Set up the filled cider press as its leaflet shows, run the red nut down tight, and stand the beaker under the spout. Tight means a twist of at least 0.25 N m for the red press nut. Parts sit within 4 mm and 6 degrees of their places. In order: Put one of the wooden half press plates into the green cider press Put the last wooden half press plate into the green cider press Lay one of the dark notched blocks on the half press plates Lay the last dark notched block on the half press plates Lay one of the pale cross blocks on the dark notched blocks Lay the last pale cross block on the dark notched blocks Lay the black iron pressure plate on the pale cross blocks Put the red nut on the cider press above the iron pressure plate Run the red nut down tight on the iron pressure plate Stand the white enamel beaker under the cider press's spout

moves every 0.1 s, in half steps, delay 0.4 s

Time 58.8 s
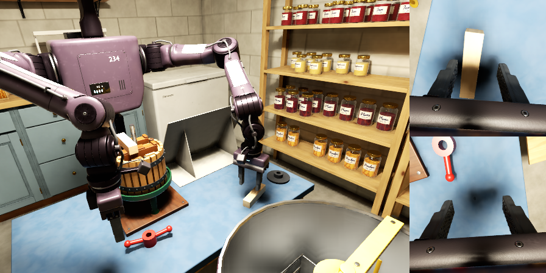C525 R439612362500600500540500408064e373508380 L533633425499600500420499561052e517525489

hold
hold
L496498502
L494498501
hold
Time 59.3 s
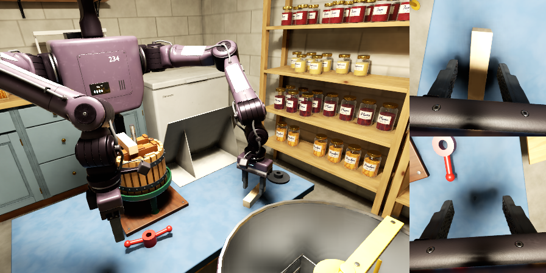C525 R438612362500600501540501408064e373509380 L535636424500600500422500563052e517527487

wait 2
L496518500
L493536499
L496540500e494538483
L498532501e495536489
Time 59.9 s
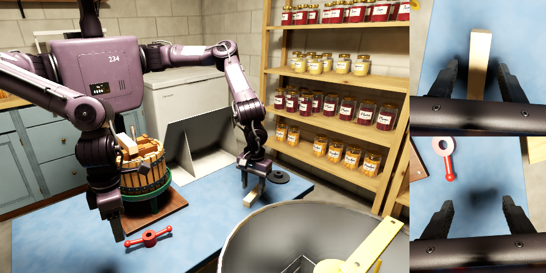C525 R438612362500600501540501408064e373509380 L534636424500600500422500563052e517527487

L496518502e496524491
L498502501
hold
hold
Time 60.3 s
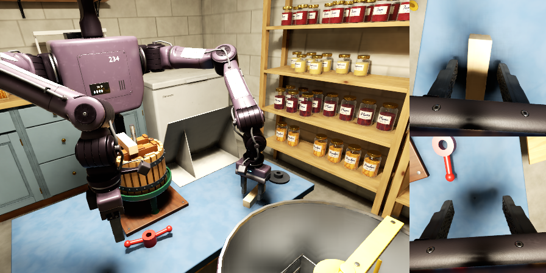C525 R438612362500600501540501408064e373509380 L534643424500600500422499563052e516533485

L498498501500500500460
L498498501500500500460
L496498502500500500460
hold
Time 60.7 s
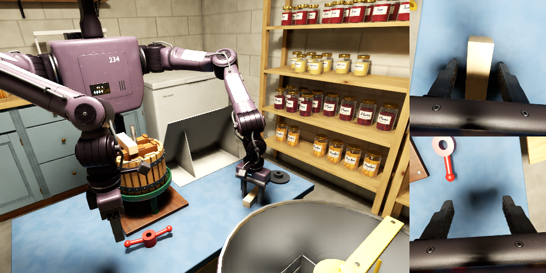C525 R438612362500600501540500408064e373509380 L534645424500600500422500563052e516534485

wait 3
L498498501500500500460
L498498501500500500466
hold
L498494501
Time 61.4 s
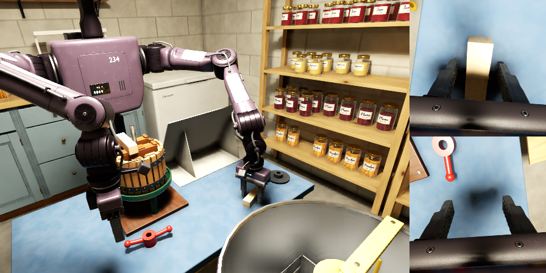C525 R438612362500600501540501408064e373509380 L533645424500600500422500563041e516534485

L498472501
L495444503500498500500
L470422506501486502500
L444410508504474503500
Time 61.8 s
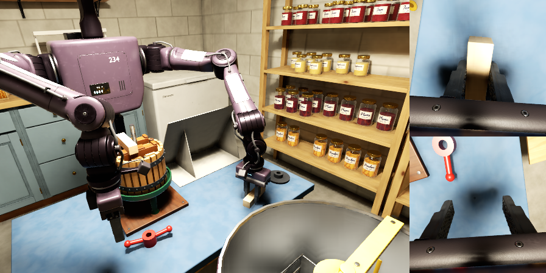C525 R438612362500600501540501408064e373509380 L534645424499600500422499563027e516534485

L428406507504466504500
L418408505504460507500
L415410504504458507500e498456510
L412412504504456507500e492446497
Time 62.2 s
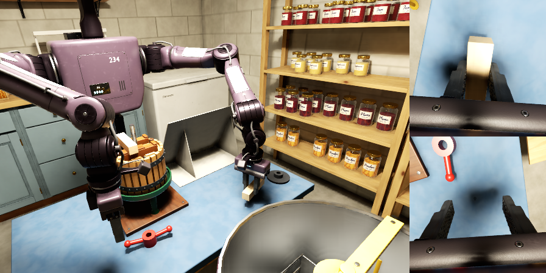C525 R439612362500600501540501408064e373509380 L529632424499600500418499557027e518526491

L408414504504456507500e489440501
L405416503502458508500e487440500
L403418504502458508500e484444499
L402422504502456508500e484452499
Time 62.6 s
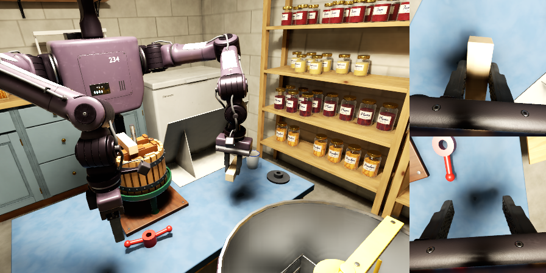C525 R438612362500600501540501408064e373509380 L512611425494600501405494530027e518516495

L397428504500456509500e484458499
L394432504500456509500e484464495
L391438505500458509500
L387448507499458507500
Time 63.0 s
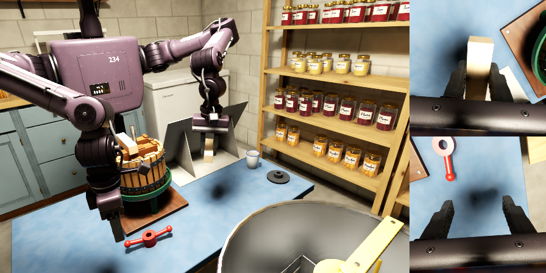C525 R438612362500600501540501408064e373509380 L491593426489599499401489497027e515504497

L388464509499460507500
L395480510496464506500
L420496511498474505500
L446504509500484504500
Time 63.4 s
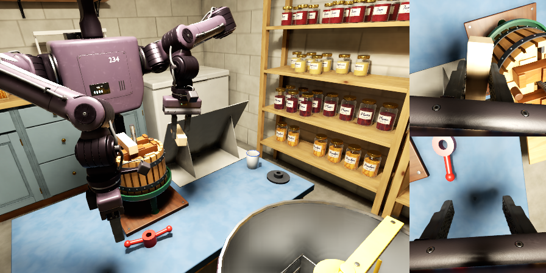C525 R438612362500600501540501408064e373509380 L468579427485599494408483465027e513498496

L473504504
L491500504
L499498503
hold
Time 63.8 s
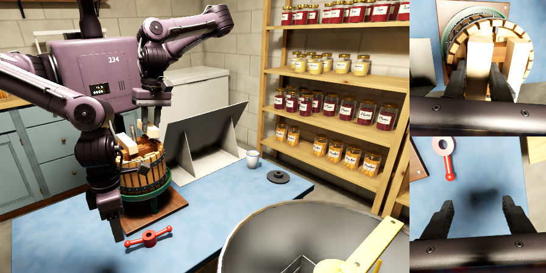C525 R438612362500600501540501408064e373509380 L448576428483598488419480444027e511498489

hold
hold
L498514501
L497528499499502498500e499506489
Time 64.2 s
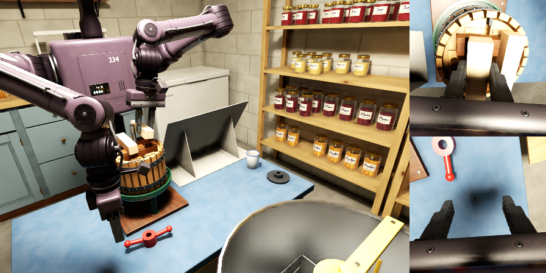C525 R438612362500600501540501408064e373509380 L446576429483598488421479443027e510498489

L497526499
L498520501
L499514503
L500506504501500497500
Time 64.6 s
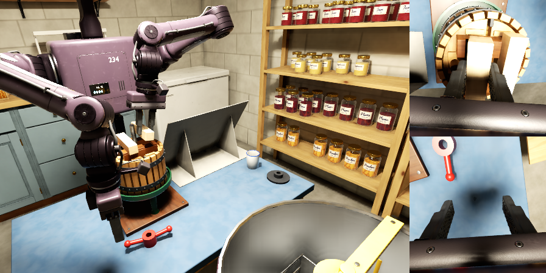C525 R438612362500600501540501408064e373509380 L446580428483598488420479444027e510499488

L499502503506500490500
L498502501511500486500
L496502502512500483500
L496504502512500483500e457470459
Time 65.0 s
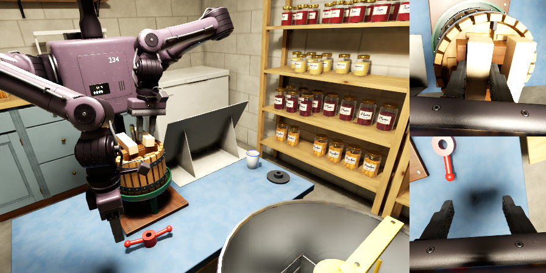C525 R438612362500600501540501408064e373509380 L446583428484598488420480444027e510500486

L498504501509500487500e461468470
L498502501505500493500
L499502503503500496500e487490491
hold
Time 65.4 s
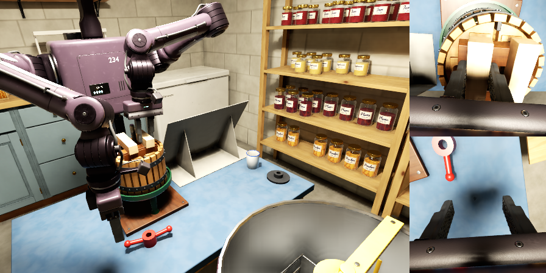C525 R438612362500600501540501408064e373509380 L446584428496600497418495443027e502495477

hold
L499502503500500500514
L499502503500500500508
hold
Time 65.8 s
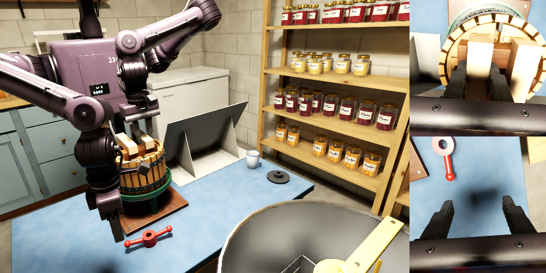C525 R438612362500600501540500408064e373509380 L446584428500600500418500443027e498491475

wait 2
L499498503
L499494503
L499472503
L504452504e495468525
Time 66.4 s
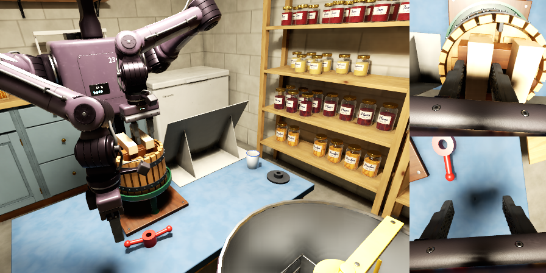C525 R438612362500600501540501408064e373509380 L446585428500600500418500443035e498491475

L534450514500506500500e504458554
L566460530500514500500e526474574
L591478535500518500500e542498580
L606496534500520500500e542512580
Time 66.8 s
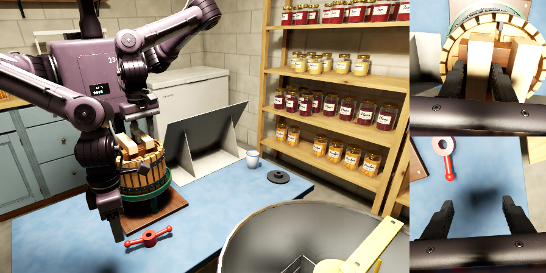C525 R438612362500600501540501408064e373509380 L446581428500600500418500443035e498488478

L612512531500522500500e537518573
L611522525500524500525
L608532520500524500500
L606540516501522497500
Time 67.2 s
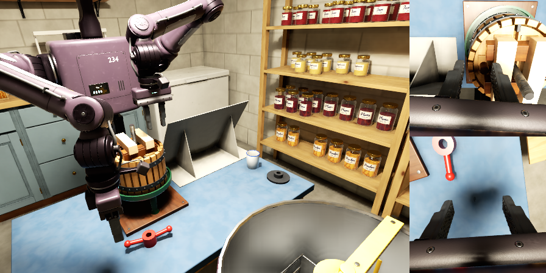C525 R438612362500600501540500408064e373509380 L459574433500600500413500450035e503485491

L604548515501522497500
L600554513499522498500e515526517
L598558513499524498500
L597560512499524498500e519542506
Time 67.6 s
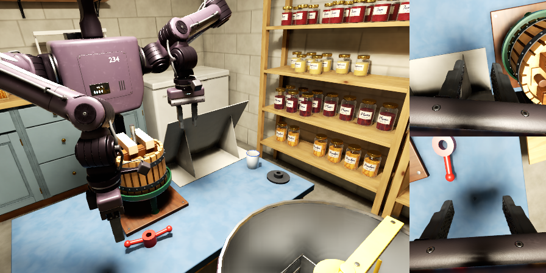C525 R438612362500600501540500408064e373509380 L487580439499600500405499469035e512492508

L596564513499522498500e521554503
L594566513499522498500e521558503
L590566515499522498500e519558497
L589568518499522498500e515558495
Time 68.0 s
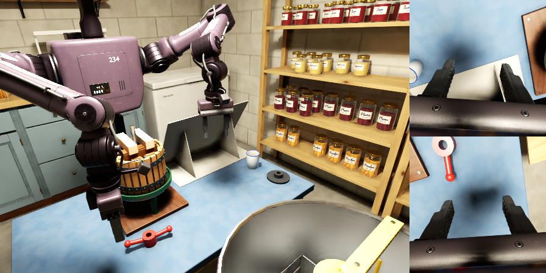C525 R438612362500600501540500408064e373509380 L507591442499600500401499484060e515497512

L590568520499524498500e513558494
L588568523499524498500e509550487
L586568524499522498500e506550477
L586566524499522498500e504550473
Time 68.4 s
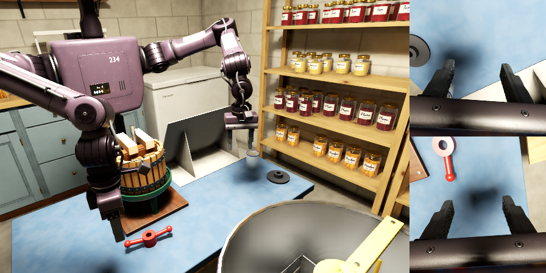C525 R439612362500600500540500408064e373509380 L528606445499600500400499501060e519509514

L580562525499522498500e502548468
L572556522499520498500
L554542518499516498500
L535526512499510498500
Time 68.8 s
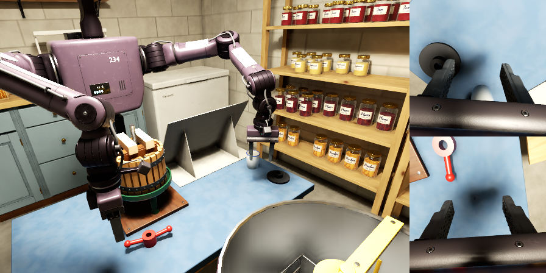C525 R439612362500600500540500408064e373509380 L551623451499600500402499521060e522524511

L516510505
hold
hold
hold
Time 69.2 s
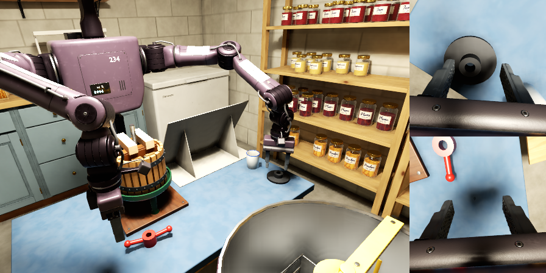C525 R439612362500600500540500408064e373509380 L565634456499600501406499533060e522529506

hold
hold
L496496500
hold
hold
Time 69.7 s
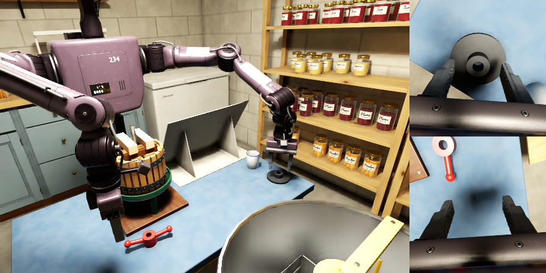C525 R439612362500600500540500408064e373509380 L567636456499600500406499535060e521530504

hold
L498516510
L500534518
L500540513
L498534505
L496518502
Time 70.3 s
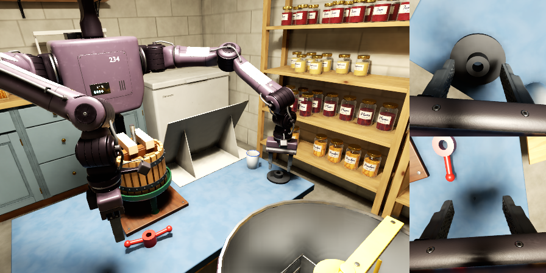C525 R439612362500600501540501408064e373509380 L567636456500600500406500535060e521531505

hold
hold
hold
hold
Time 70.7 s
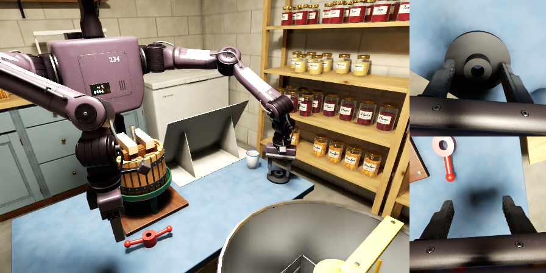C525 R439612362500600500540501408064e373509380 L568645459499600500406499535060e521535503

hold
L498498501499500498460
L498498501499500498460
L496496502500500500460
hold
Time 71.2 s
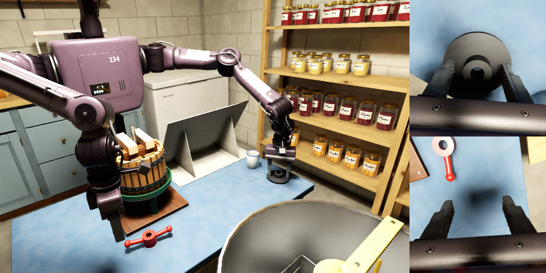C525 R439612362500600500540500408064e373509380 L568645459499600500406499535060e521535503

hold
L496498502500500500460
L496498502500500500464
hold
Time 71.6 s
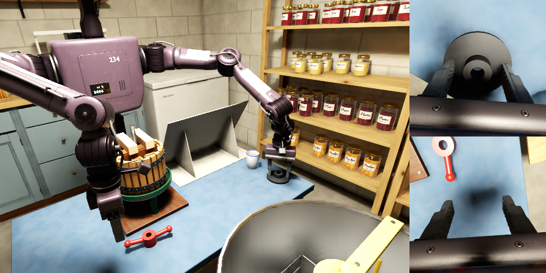C525 R439612362500600500540500408064e373509380 L568645459500600500406500535058e521535504

L496484502
L496458500e502490508
L481430494
L453410487
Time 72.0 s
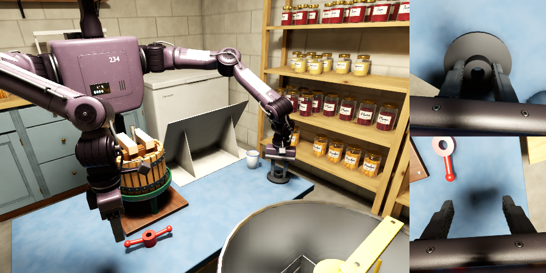C525 R439612362500600501540501408064e373509380 L568645459500600500406500535035e521535504

L431404483
L420406479500502500500
L417410477e497464521
L416412475500502500500e496464511
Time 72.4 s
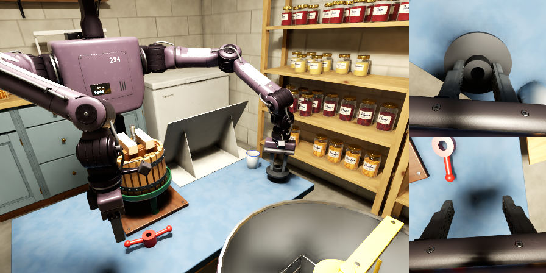C525 R439612362500600501540501408064e373509380 L563632457500600500406500535035e522529511

L414414476500504500500e496464504
L412414477501506502500e494456496
L411416478501506502500e492450488
L407418475500506500500e489446483
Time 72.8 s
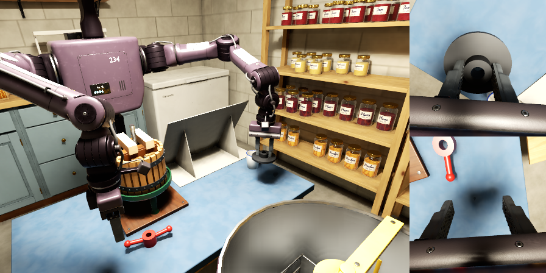C525 R439612362500600501540501408064e373509380 L548615453500600500407500536035e522523518

L405420476500504500500e484438477
L405422476501504502500e479430470
L403424477501506502500e472424467
L401426476500506500500e469430464
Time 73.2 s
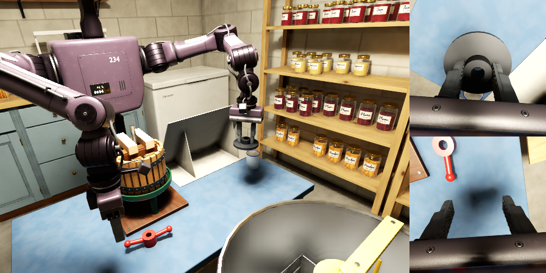C525 R439612362500600501540501408064e373509380 L529597448500600500408500540035e520513520

L399430477500506500500e462432465
L396434476e461436462
L394436475500504500500e455436460
L392442476501506502500e454444458
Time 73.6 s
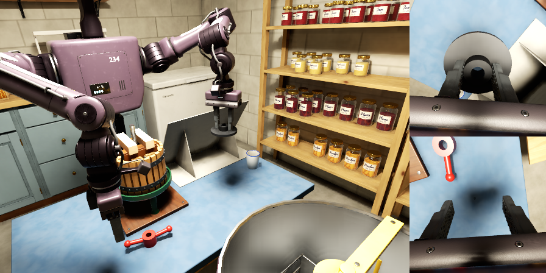C525 R439612362500600501540501408064e373509380 L508581442500600500410500543035e516499516

L388448478501506502500e460458455
L386454477500506500500e462466450
L384462478500506500500e459472445
L380474479501504502500e457478441
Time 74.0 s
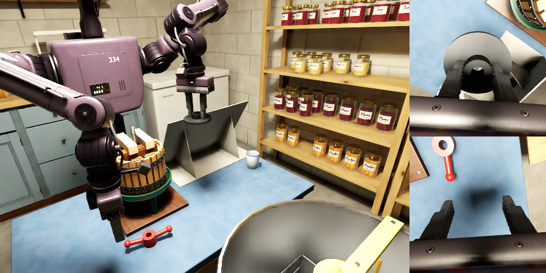C525 R438612362500600501540501408064e373509380 L483566436500600500412500547035e505482507

L382490483499504503500e457484436
L388506487499506503500e461492435
L407516493
L436518496501502502500
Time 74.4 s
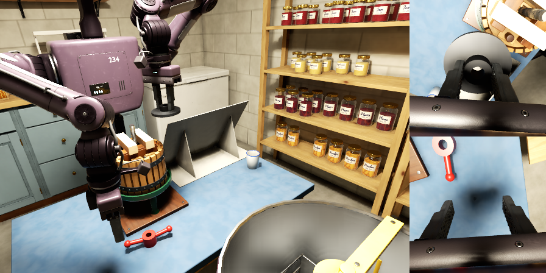C525 R438612362500600501540501408064e373509380 L458558431501600500414500551035e496475496

L462514499
hold
hold
L499496503
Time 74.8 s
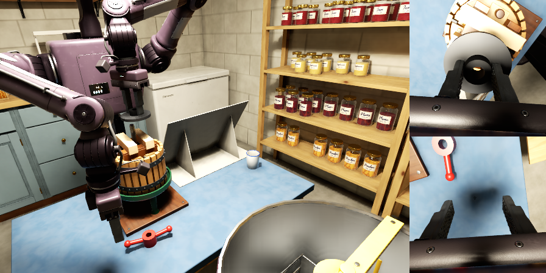C525 R438612362500600501540501408064e373509380 L440561429500600500415500553035e490474486

hold
hold
L499496503
L500498504
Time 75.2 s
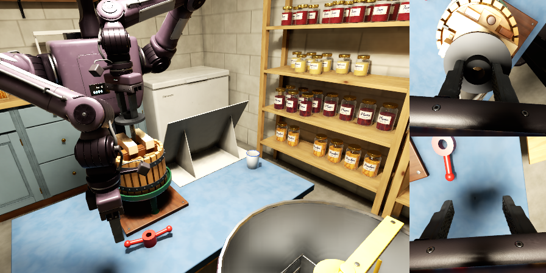C525 R438612362500600501540501408064e373509380 L437562429500600500415500553035e488475482

hold
L502496504
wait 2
L499506503
L497516504497500499500
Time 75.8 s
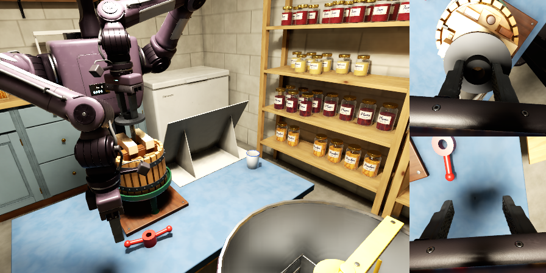C525 R438612362500600501540501408064e373509380 L437563429500600500415499553035e488475482

L499516503
L499512503500500500500
L499512503
L499510503
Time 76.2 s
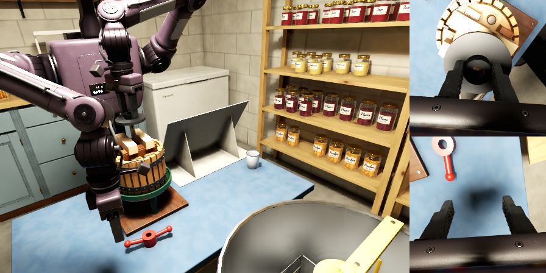C525 R438612362500600501540501408064e373509380 L437563429500600500415499553035e488475482

L499504503
hold
hold
L499512503
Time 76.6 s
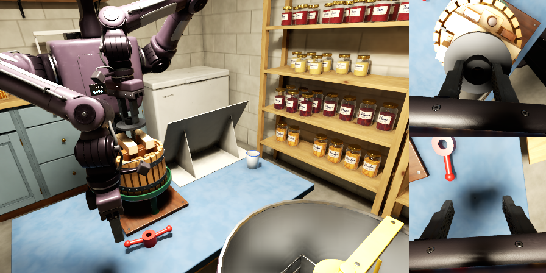C525 R438612362500600501540501408064e373509380 L437568429500600500415500553035e489477480

L499526503
L499530503
L499524503
L499516503
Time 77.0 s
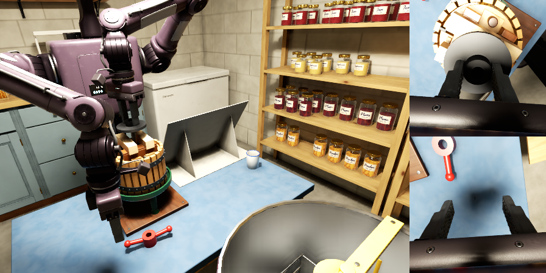C525 R438612362500600501540501408064e373509380 L437569429500600500415500553035e489477480

L499508503
L499504503
L499504503500500500517
hold
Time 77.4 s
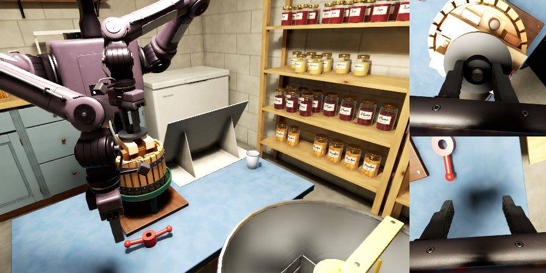C525 R438612362500600501540501408064e373509380 L437575429500600500415500553035e490480477

hold
hold
hold
hold
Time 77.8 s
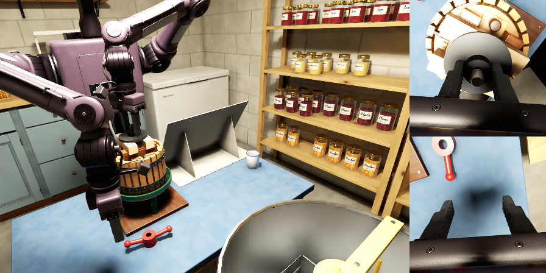C525 R438612362500600501540500408064e373509380 L437577429500600500415500553035e490481476

L502494504
L502474504
R500500504 L504452503e497478526
R509514518 L524438508502500499500
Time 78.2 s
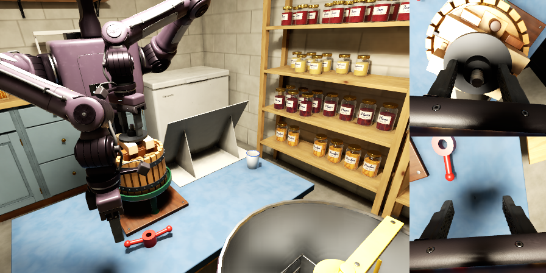C525 R438612362500600501540501408064e373509380 L437577429500600500415500553052e490481475

R522532536 L551436517504500498500
R534550555 L580456527505502497500
R543560564 L603482536508502494500
R545564567 L608506542508502494500
